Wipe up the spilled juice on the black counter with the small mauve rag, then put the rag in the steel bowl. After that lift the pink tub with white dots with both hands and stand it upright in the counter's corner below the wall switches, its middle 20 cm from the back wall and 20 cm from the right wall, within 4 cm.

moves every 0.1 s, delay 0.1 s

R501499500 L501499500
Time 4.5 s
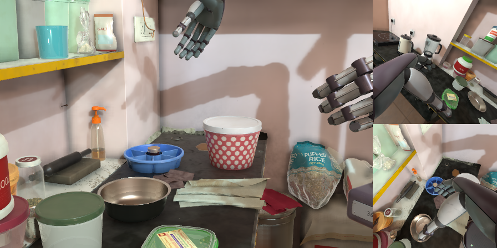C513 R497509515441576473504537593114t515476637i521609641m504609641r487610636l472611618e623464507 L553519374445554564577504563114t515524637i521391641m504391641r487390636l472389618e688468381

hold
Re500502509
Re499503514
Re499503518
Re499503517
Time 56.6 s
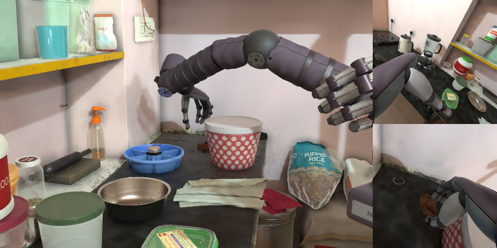C513 R508584611502599512561489578052t514512640i521579641m504579641r487577636l472579621e550513512 L553519374445554564577504563114t515524637i521391641m504391641r487390636l472389618e688468381

R528521520496500502500t501508499i500496499m500498499
R531525521496499503500t501516497i499492498m500496499
R531527521496499503500t502523495i499488497m500494498
R526527516t501516497i499492499
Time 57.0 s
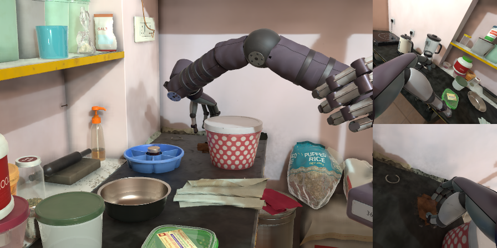C513 R516592617500600508561494579030t516528637i520570639m504575639r487576636l472578621e551513516 L553519374445554564577504563114t515524637i521391641m504391641r487390636l472389618e688468381

R521527511t499482502i501504502m500500501
R515524506
R511519503
R507511502i500502500
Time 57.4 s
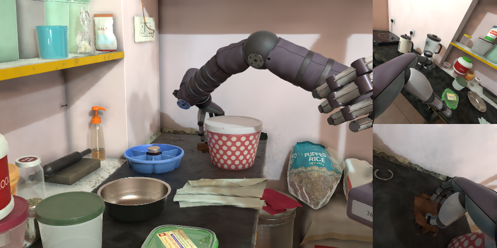C513 R522600619498600506561496579047t515512639i521574641m504575640r487576636l472578621e551514518 L553519374445554564577504563114t515524637i521391641m504391641r487390636l472389618e688468381

hold
hold
hold
hold
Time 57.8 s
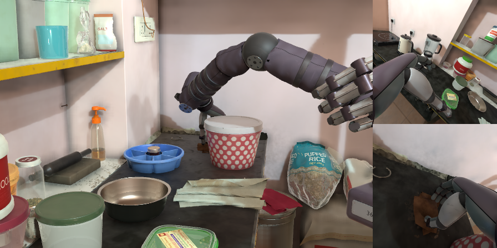C513 R522601620498600507561496579049t515510639i521574640m504575640r487576636l472578621e551515518 L553519374445554564577504563114t515524637i521391641m504391641r487390636l472389618e688468381

R501502500
R501505500
R501510500
R501514500
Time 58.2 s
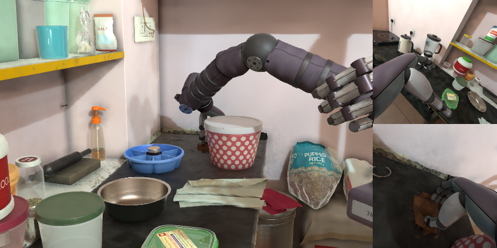C513 R523603620499600507561496579049t515510639i521574640m504575640r487576636l472578621e550516518 L553519374445554564577504563114t515524637i521391641m504391641r487390636l472389618e688468381

R501514499
R501512499
hold
R501503500500501500500
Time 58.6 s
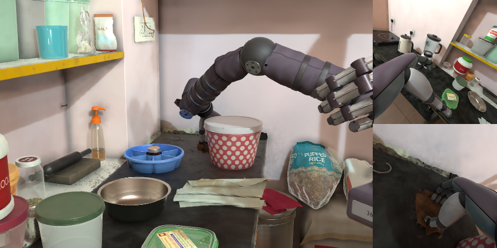C513 R522606620498600507561496579049t515510639i521574640m504575640r487576636l472578621e550518518 L553519374445554564577504563114t515524637i521391641m504391641r487390636l472389618e688468381

Rt500499501
hold
R501503499500500500500
R501503499
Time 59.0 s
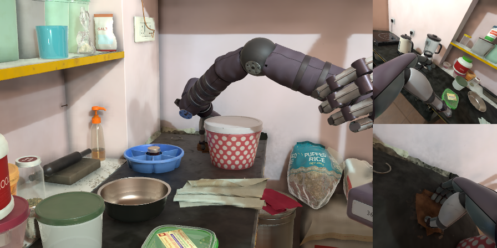C513 R522606620498600506562496579049t514510640i521574640m504575640r487576636l472578621e550518519 L553519374445554564577504563114t515524637i521391641m504391641r487390636l472389618e688468381

hold
Rt501503500i500495500m500495500r500495500l500495500
Rt501504500
Rm500495500r500495500l500495500
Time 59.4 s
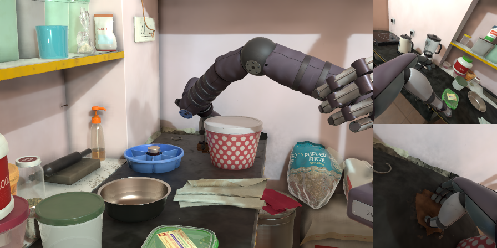C513 R522606620498600506561497579045t514511639i521571640m504571640r487572636l472574621e550518519 L553519374445554564577504563114t515524637i521391641m504391641r487390636l472389618e688468381

R502503499501500499500i500495500m500495500r500495500l500495500
R502504500m500495500r500495500l500495500
Rt501503500i500495500m500495500r500495500l500495500
R502504500501501499500t501499500i500495500m500495500r500495500l500494500
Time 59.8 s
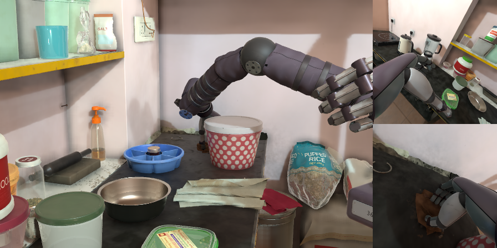C513 R522606620498600506561496579039t514512639i521566640m504566640r487566636l472568621e550518518 L553519374445554564577504563114t515524637i521391641m504391641r487390636l472389618e688468381

Ri500495500m500495500r500495500l500494500
R501503499502501498500i500495500m500495500r500495500l500494500
R501503499i500495500m500495500r500495500l500494500
R501504499i500495500m500495500r500495500l500494500
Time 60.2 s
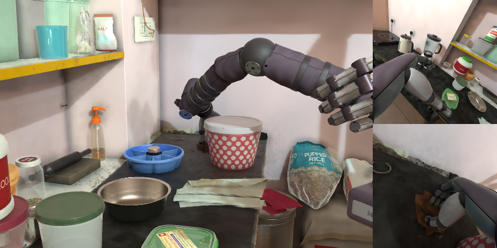C513 R522606620499600507562495579033t514511639i521560641m504560640r487560636l472561621e549519518 L553519374445554564577504563114t515524637i521391641m504391641r487390636l472389618e688468381

Ri500495500m500495500r500495500l500494500
R501504500502500499500i500495500m500495500r500495500l500494500
R501504500502500498500i500495500m500495500r500495500l500494500
Ri500495500m500495500r500495500l500494500
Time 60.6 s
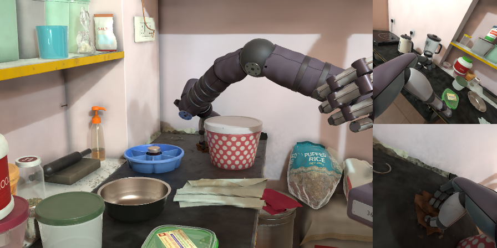C513 R522606620499600508562494579027t514511639i521554641m504553641r487554636l472553621e549519518 L553519374445554564577504563114t515524637i521391641m504391641r487390636l472389618e688468381

R501505499502500498500i500494500m500495500r500495500l500494500
R501504499503500498500i500494500m500495500r500495500l500494500
R501504499503500498500i500494500m500495500r500495500
R502504500503500497500i500494500m500495500r500495500
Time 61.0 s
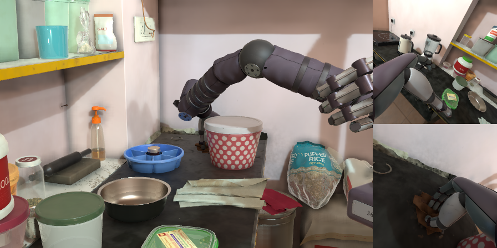C513 R522606620501599510561492579021t514511639i521547641m504547641r487547636l472546621e548520516 L553519374445554564577504563114t515524637i521391641m504391641r487390636l472389618e688468381

R502505500i500495500m500495500r500495500
R502505500503501498500t501510500i499495498m500498499
R502504500502501498500t502526496i498489494m501495497
R502504500502501498500t504541489i497482489m501491494
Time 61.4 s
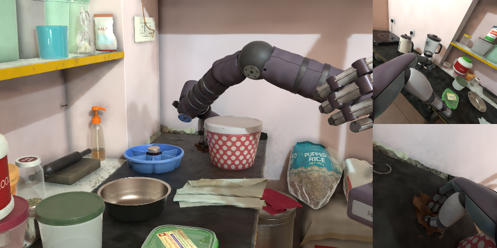C513 R522606620502599512561489578008t515517639i520539639m504542640r487542636l472545621e548521516 L553519374445554564577504563114t515524637i521391641m504391641r487390636l472389618e688468381

Rt504541487i497482490m501488495
R502502500m500491496
R502502500501500499500t504535487
Rt504537486
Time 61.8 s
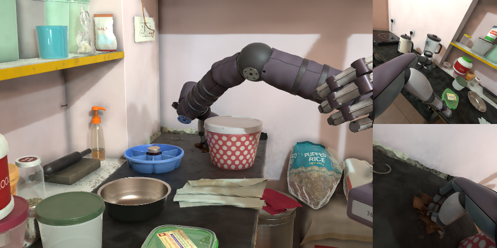C513 R522606620503599513561488578000t515525639i520538639m505538638r487542636l472545621e547522515 L553519374445554564577504563114t515524637i521391641m504391641r487390636l472389618e688468381

hold
hold
R501498500500500500500t504537485i497483489
R502496500
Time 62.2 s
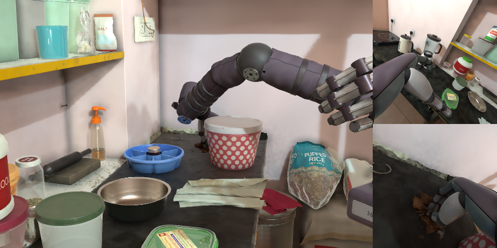C513 R522606620504599513561488578000t515526639i520539639m505538638r487542636l472545621e547522515 L553519374445554564577504563114t515524637i521391641m504391641r487390636l472389618e688468381

R501489499
R500480498
R497468496
R493459494
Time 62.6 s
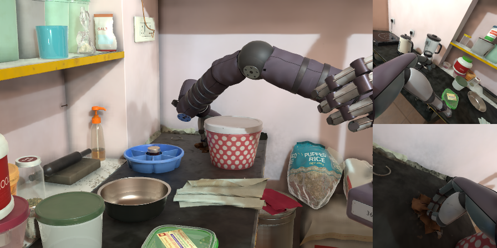C513 R522602619504599513561488578000t516526639i521539639m505538639r487542636l472545621e548519514 L553519374445554564577504563114t515524637i521391641m504391641r487390636l472389618e688468381

R486455491
R479454486
R473459482
R469464479
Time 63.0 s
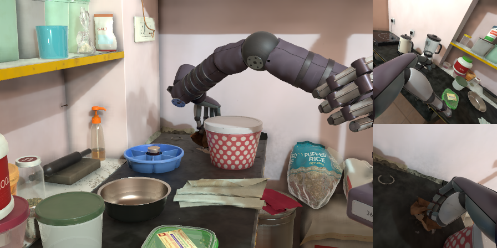C513 R516588616504599513561487578000t516526639i521539639m505538639r487542636l472545621e550513513 L553519374445554564577504563114t515524637i521391641m504391641r487390636l472389618e688468381

R472473481
R479481485
R488489490
R494494495500500500500
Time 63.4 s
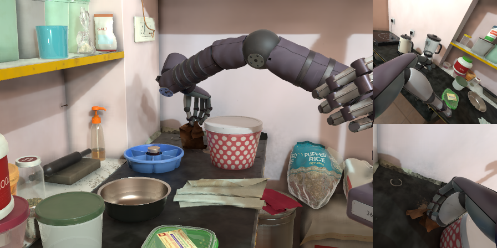C513 R508581611504599513561487578000t516526639i521539639m505538639r487542636l472545621e550513511 L553519374445554564577504563114t515524637i521391641m504391641r487390636l472389618e688468381

hold
hold
hold
hold
